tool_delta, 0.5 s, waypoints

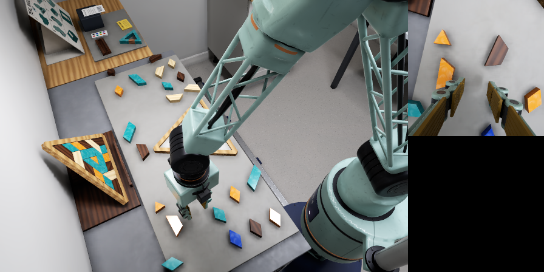R -39 851 330, 0 100 0, 81 0 58, 50. Base. Camera 926, -1 81 58, 100 1 0

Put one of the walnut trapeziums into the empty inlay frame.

R548525485500500518500 B500500500
